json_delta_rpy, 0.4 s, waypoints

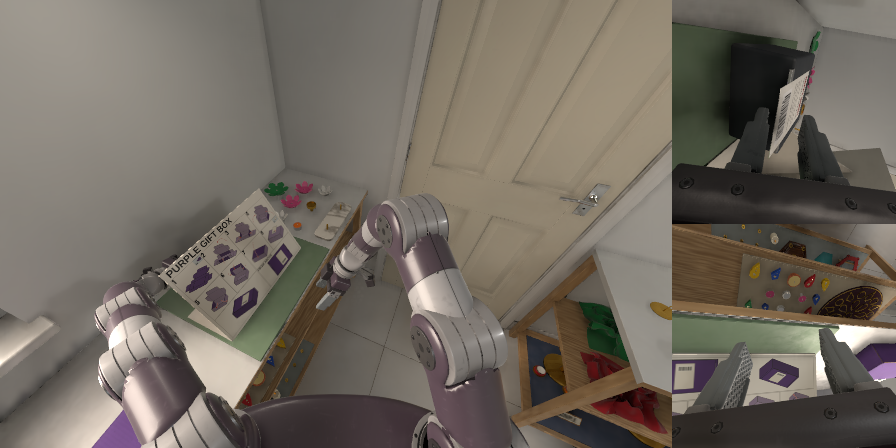R 435 47 139, -12 50 -86, -99 -7 10, 69. L 609 500 93, 86 -38 -34, 31 -15 94, 32. Base. Camera 27 3 829, 72 0 -69, 1 -100 0

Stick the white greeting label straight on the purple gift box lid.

{"right": {"position": {"x": -0.8, "y": 0.4, "z": -0.2}}, "left": {"position": {"x": -0.1, "y": 0.0, "z": 1.4}, "rotation": {"roll": 0.1, "pitch": -0.1, "yaw": 0.2}, "grip": 0.00}}
